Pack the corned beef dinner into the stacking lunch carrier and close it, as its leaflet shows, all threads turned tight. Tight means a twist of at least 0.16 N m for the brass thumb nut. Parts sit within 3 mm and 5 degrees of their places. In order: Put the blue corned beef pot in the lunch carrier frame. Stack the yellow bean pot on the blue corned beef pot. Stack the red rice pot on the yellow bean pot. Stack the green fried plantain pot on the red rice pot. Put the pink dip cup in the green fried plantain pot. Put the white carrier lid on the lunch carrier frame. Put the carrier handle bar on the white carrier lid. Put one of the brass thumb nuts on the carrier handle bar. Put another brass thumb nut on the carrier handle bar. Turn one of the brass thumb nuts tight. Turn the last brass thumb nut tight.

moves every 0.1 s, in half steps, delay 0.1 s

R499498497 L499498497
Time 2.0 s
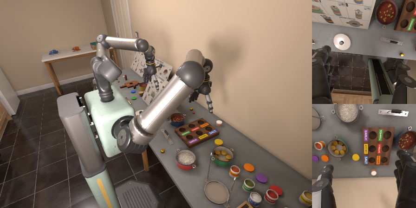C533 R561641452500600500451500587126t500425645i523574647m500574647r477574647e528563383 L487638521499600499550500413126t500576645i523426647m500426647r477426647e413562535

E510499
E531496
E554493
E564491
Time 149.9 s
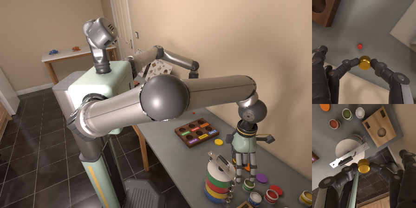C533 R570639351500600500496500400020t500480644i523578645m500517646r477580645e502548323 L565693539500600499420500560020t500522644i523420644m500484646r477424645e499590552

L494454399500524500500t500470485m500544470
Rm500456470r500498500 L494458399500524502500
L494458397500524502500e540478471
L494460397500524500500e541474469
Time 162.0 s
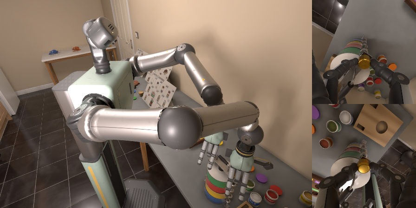C533 R573662350499600500440500420021t500479644i523594636m500518646r477594637e509567319 L558663385499600500571501570021t500521644i523403634m500482646r477404634e531562449

R496496502500606500500t500514495i500493504m500480492r500497502e506512502 L496498504500606500500i500507505r500507505
R496498504500606500500t500513496i500494504m500482493e504504504 L498498504500606500500t500488496i500507505m500519493r500507504
R496496504498604500500t500512496i500495503m500484494r500503498e505500508 L498498506500604498500m500518493r500507504
R498496504498604502500t500511496i500496502m500485494e505504508 L498498506500604498500t500489497i500504502m500517494r500507504e494494494
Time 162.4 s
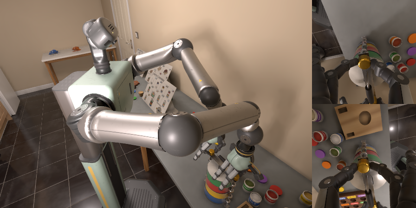C533 R573662350500600500401500488021t500479645i523586642m500518646r477586642e509568319 L558663385499600500600501498021t500521644i523410640m500482646r477412640e527556447

R498498504500606502500t500511497i500498501m500486495e505500508 L500498504500604500500i500502501m500516494r500507504e502506498
R498498504500582500500t500510497i500498501m500487495 L500498504500580500500t500490497i500502501r500507503
R496496502500536500500i500498501m500488495 L498498504500538500500t500491497i500504502m500514495
R496498502500508500500t500509497m500488496 L498498504t500492497m500513495r500503501
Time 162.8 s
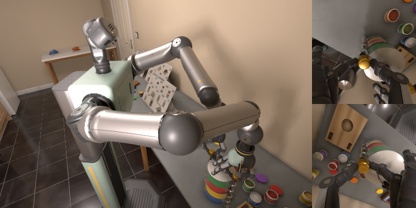C533 R573662350500600500414500551022t500479645i523583643m500518646r477586642e509568318 L558663385500600500578500437021t500521645i523414641m500482646r477420644e527555446

Rm500489496 Lt500492497i500504502m500512496
Rt500508497i500499500 Lt500493497i500503502m500511496
Ri500499500 Li500503501
Rt500506498m500492497r500502499 L500498504498498500500t500494498m500508497
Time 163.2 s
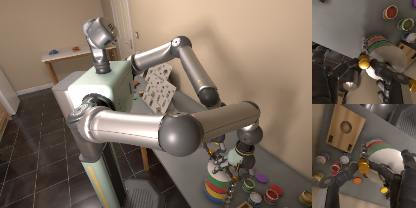C533 R573662350500600500415500552022t500479645i523580644m500518646r477586642e509568319 L558663385499600500577501436022t500521644i523419644m500482646r477422645e527555446

R496496502500492500500t500502499m500497499r500501500 L500498504498492500500t500498499i500499500m500503499
R498496502500480500500t500499500i500501500m500501500 L498498504500478500500t500500501i500497499m500500501
R498498502500446500500r500499500 L498498504500444500500t500501500m500499500
R498498502500412500500m500501500e503482516 L498498502500412500500t500501500
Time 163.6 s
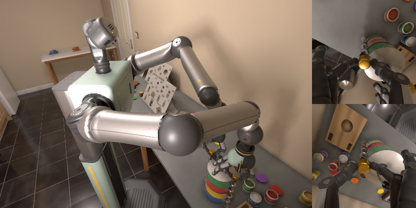C533 R573662350500600500409499541025t500477645i523581644m500519646r477586642e509568319 L558663385499600500585500447025t500523645i523418644m500480647r477422645e527556447

R498496502500398498500t500499500m500501500 L498498502500400500500m500499499
R498496504500396498500t500498500i500501499m500502500r500504497 L496498502500396500500t500502500
R498498502500396500500 L496498500500396500500t500501500
R498498502500394500500t500499500i500503499r500507496e505494512 L498500500500396502500
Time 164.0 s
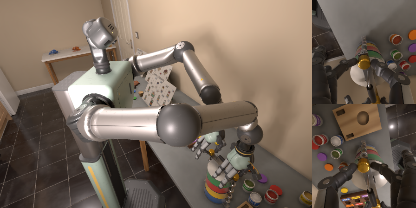C533 R573662350499600500410499457028t500476645i523582644m500521646r477582644e509562322 L558663385500600500595500530027t500524645i523417643m500479646r477422645e532564450

R500496502502396498500i500511493m500501500r500512492e504506502 L500500502500396502500i500495497m500499500r500493497
R498498502502398500500i500513492r500516489e504508502 L500498502500396500500i500490494r500488494e504516498
R498498502500394500500i500511492m500501500r500512491e506506504 L498498502500394500500i500490494m500499500r500488494e498506496
R498498502500402498500i500511492r500507494 L496498504500402500500i500491493r500488492e498500494
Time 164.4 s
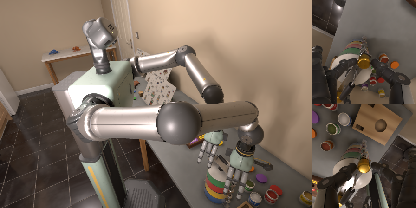C533 R573662350499600500468500405029t500475645i523595635m500522646r477595636e509563321 L558663385500600500545500589028t500524645i523409638m500478646r477412640e533567451

R498498502500440498500i500504496r500505495 L496498504500440500500i500494495r500489492
Ri500508493r500506495 Li500496496m500499501r500491493
Li500495496r500493494
hold
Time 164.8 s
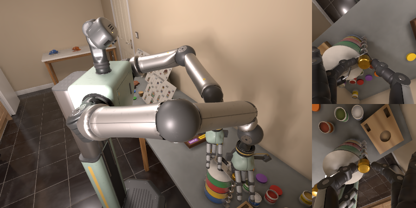C533 R573662350500600500494500400030t500475645i523600632m500523646r477601630e509561322 L558663385500600500520500598029t500524645i523407637m500477647r477400632e533567451

Rt500502500i500503497m500499500r500501499 Lt500498500i500491492m500502500r500497497
Lt500499500
R496498504500502500500t500508498i500500499m500488497r500498501 L498498504500504500500t500493498i500494495m500512496r500501501
R496498504500508500500t500501500i500502498m500499500r500501500 L498498504500508500500t500484494i500498499m500524490r500503503
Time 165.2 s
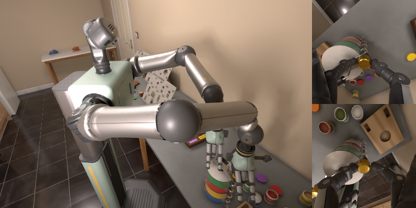C533 R573662350500600500493500400025t500478645i523599632m500520646r477602630e509561322 L558663385500600500521500598025t500522645i523402633m500480646r477398629e533567451

R496498502500520500500t500501500m500499500 L498498502500518500500t500480492i500503502m500528487r500506505
R498498502500554502500t500508498i500502498m500489497r500498502 L498498502500552500500t500483493i500507505m500526488r500506505
R498498502500586502500t500515495i500499501m500478491r500495505 L496496502500588500500t500484494i500506505m500525489r500506505
R498498502498600500500t500518493i500496503m500474488r500494505 L496496504500602500500i500507504m500524490r500506505e487472489
